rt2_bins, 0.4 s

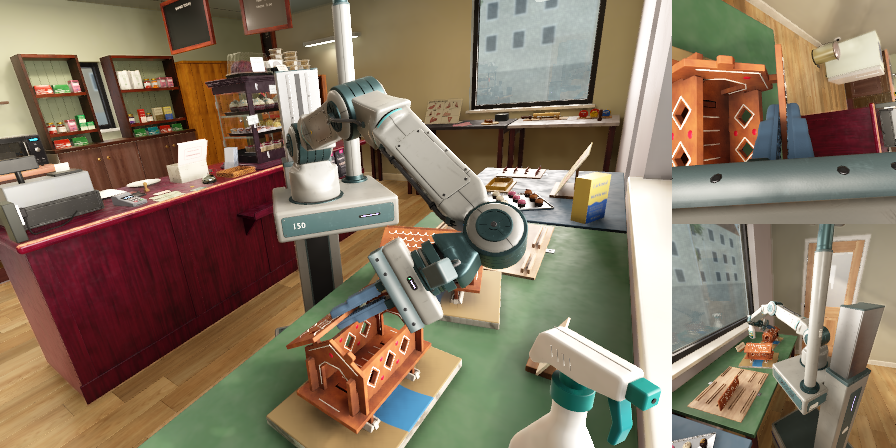R 690 -47 144, -18 -88 -45, -42 -34 84, 5. Base. Camera 1108 -105 431, -93 14 -34, 18 98 -10

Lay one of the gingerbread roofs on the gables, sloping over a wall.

0 131 131 123 128 128 128 208 128 128 128
